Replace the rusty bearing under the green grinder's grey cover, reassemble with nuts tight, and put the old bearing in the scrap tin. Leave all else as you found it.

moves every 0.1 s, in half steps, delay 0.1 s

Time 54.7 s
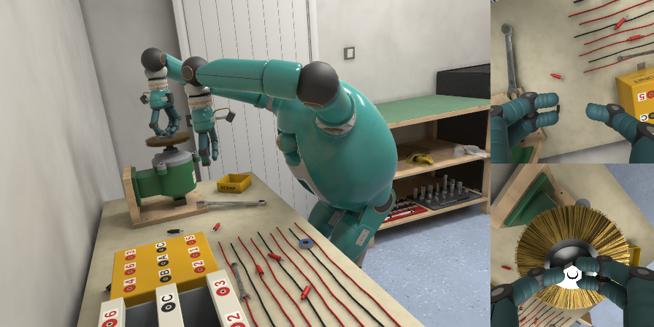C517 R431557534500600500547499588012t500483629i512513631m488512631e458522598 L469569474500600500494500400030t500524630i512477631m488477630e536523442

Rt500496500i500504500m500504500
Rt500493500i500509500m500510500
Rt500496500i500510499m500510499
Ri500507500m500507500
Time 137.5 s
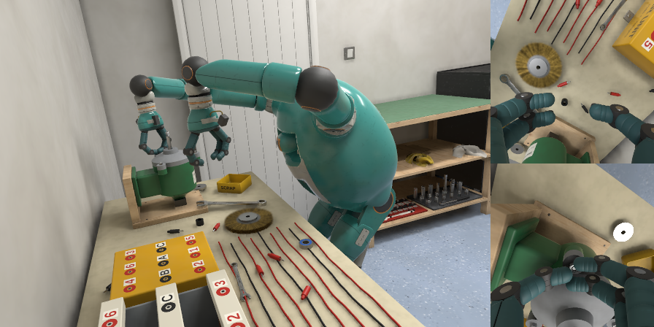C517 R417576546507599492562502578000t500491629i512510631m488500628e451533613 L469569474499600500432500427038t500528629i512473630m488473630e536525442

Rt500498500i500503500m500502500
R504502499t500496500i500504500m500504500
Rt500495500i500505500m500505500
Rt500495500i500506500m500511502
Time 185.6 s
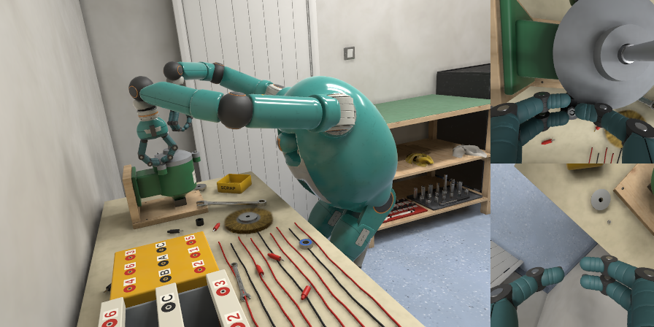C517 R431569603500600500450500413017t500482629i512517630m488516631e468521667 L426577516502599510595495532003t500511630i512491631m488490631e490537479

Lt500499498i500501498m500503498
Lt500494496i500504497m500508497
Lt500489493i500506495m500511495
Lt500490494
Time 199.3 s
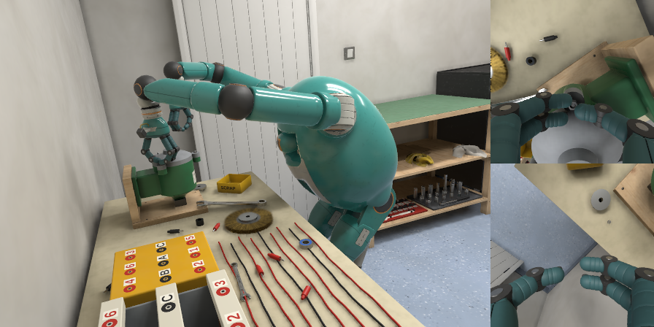C517 R431569603500600500450500413017t500482629i512517630m488516631e468521667 L427577515500600500406500533002t500510628i512491630m488491629e491532480

L497500504500466500500m500501501
Lt500496499i500507497
L500500502
L500498502t500495498i500507497
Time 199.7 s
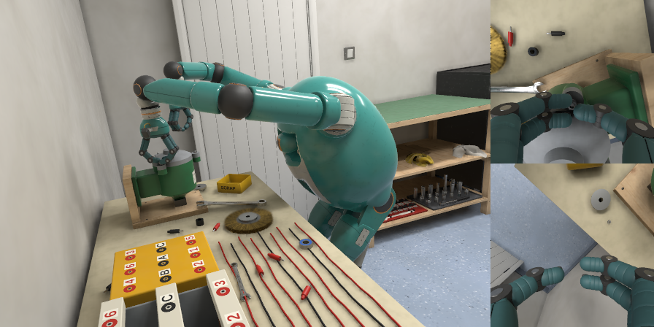C517 R431569603500600500450500413017t500482629i512517630m488516631e468521667 L427577515500600500401500515001t500510628i512492630m488493628e491531480

hold
L500498502
L500496502
L500496502t500497499m500501500
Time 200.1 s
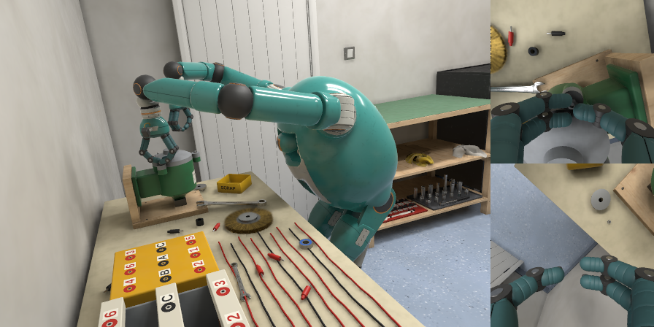C517 R431569603500600500450500413017t500482629i512517630m488516631e468521667 L426577515500600500401500515001t500510629i512492631m488493629e491531480

L500492502
L500486502
L500482500
L500484498t500498498i500505497m500499500
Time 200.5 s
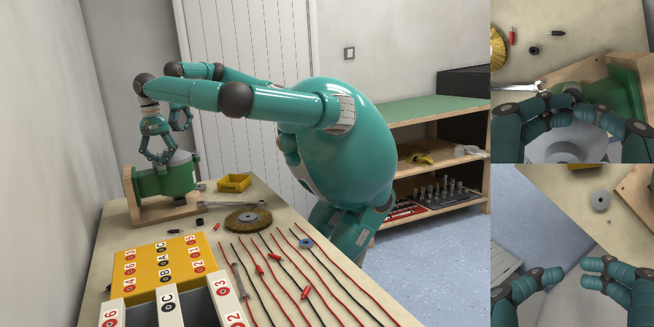C517 R431569603500600500450500413017t500482629i512517630m488516631e468521667 L426575516500600501401500515000t500510630i512492631m488493629e491530481

Li500504498
L500498500t500498498
L500500500t500497498
Lt500496498
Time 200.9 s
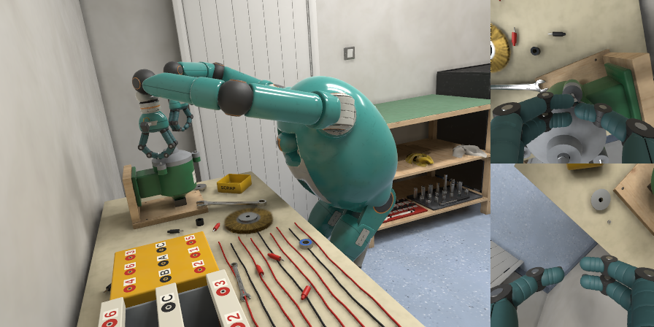C517 R431569603500600500450500413017t500482629i512517630m488516631e468521667 L427573516500600501401500515001t500511630i512494629m488493629e491529481

R501498494500504500500t500501500 L503496496i500502500
R508484469498528500500i500499500m500499500 L512476480500508500500
R519470439496556499500 L525462460500518500500
R528478412494578499500 L537488440500524502500
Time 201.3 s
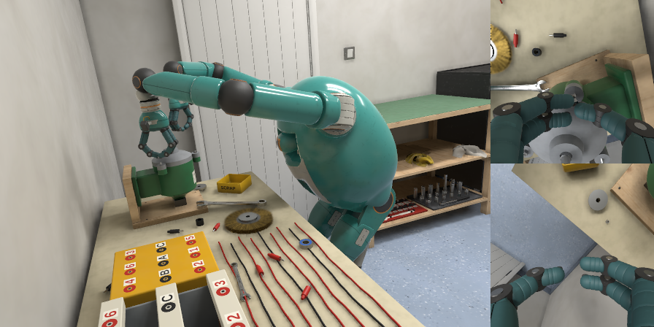C517 R432567601500600499443500418017t500483629i512517630m488516631e467520665 L428571514500600500401500517001t500511631i512494629m488492629e492528480

R531496398494592499500e482472439 L545530430500528500500
R533508392494598501500e484470431 L541564431500530500500
R533508392493598503500e488468428 L535578442500532500500
R534508395493598503500e492468421 L533584448500532500500e538534443
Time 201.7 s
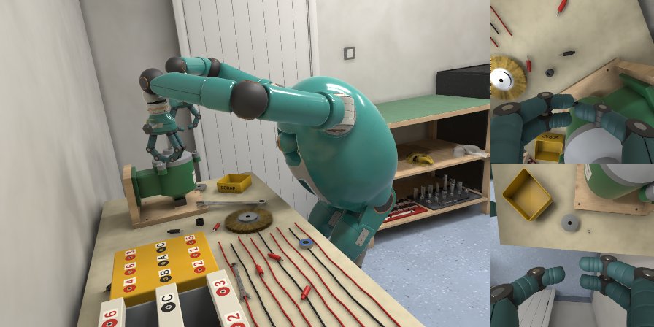C517 R439565577498600495403497478015t500483629i512516630m488516630e462512648 L437577499500600500408500539001t500511631i512494630m488492629e503533461

R534508395493600505500 L533584450500530500500e540530447
R534508393494600507500 L533586448500530500500
R534510393494594507500 L533586448500530500500
R530522402495574505500 L533586448500530500500
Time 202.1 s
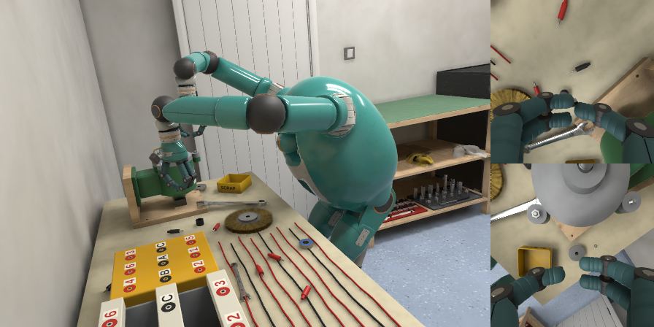C517 R447567553491599495413494549015t500483629i512516630m488516630e463505627 L444596488500600500420500560001t500511631i512494630m488492629e512541451

R524532421497550504500 L531584451500530500500t500496497i500502501
R514522454498526502500e507496446 L524590462500522500500
R505508485 L515590477500512500500
L506558491500506500500
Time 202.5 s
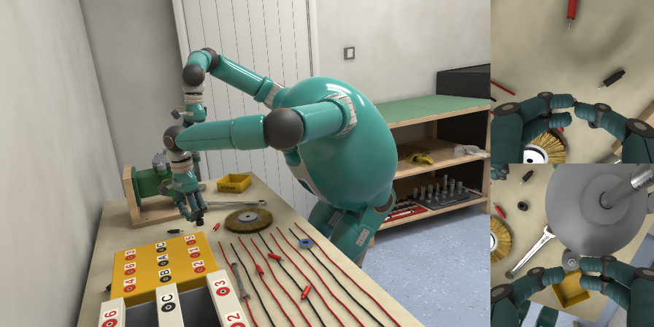C517 R451572539488599497432494573015t500483629i512516630m488515630e464505615 L450613479500600500432500573001t500511631i512493630m488492629e517547446

R499500504500500500500
L500500500
hold
hold
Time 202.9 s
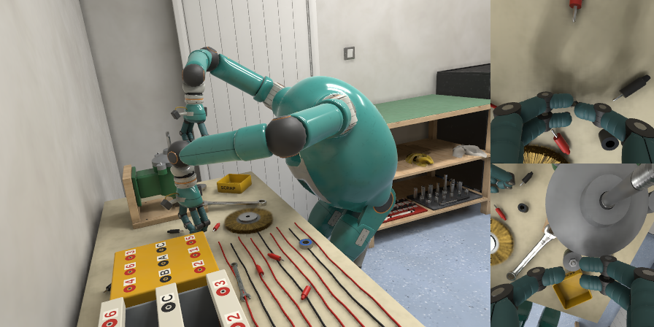C517 R451572539487599496433494574015t500483629i512516630m488515630e464504615 L451620477500600500434500575001t500511631i512493631m488492629e518550445

hold
R500500500 L500508500
L500514500498500500500
L500516500
L500512502
